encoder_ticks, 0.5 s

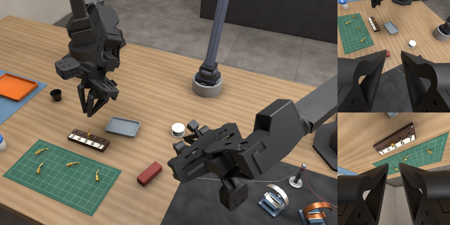R joints 55 8 107 -33 62 92, 367 -202 109, 46 -18 -87, 36 93 0, 19. L joints 29 26 78 53 81 84, 401 97 174, -37 -70 -61, -90 43 6, 26. Camera 766 260 651, -64 -34 -69, -47 88 0
2675,2140,3269,1669,2749,3093,19,2379,2343,2933,2653,2968,3004,26

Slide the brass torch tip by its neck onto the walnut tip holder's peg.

2675,2119,3245,1684,2788,3066,19,2379,2343,2933,2653,2968,3004,26
